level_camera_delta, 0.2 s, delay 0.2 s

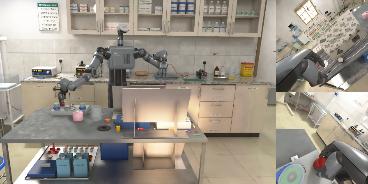R -660 584 1946, 0 100 1, -48 0 88, 33, tips 16 22 123, 26 71 124, 6 71 124, -13 42 57. L 232 365 2144, 0 100 0, -1 1 100, 12, tips 17 -27 123, 25 -66 125, 6 -44 75, -13 -40 67. Base. Camera 656, 0 24 97, 100 -2 0

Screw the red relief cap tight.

R500499500500493500504t500498500i500503500m500502500r500499500 L500500500500500500501t500500500i500500500m500500500r500500499
